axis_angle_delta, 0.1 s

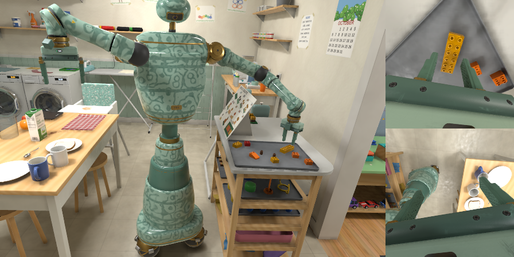R 336 -485 422, 0 0 -100, 0 -100 0, 110. L 346 607 64, -1 1 -100, 94 33 -1, 46. Base. Camera 1330 -329 610, -87 31 -37, 32 95 5

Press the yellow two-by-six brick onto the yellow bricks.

right position: 0.0 0.0 0.0
left position: 0.3 -0.3 -2.4; rotation: 0.92 -0.21 -0.34 0.1
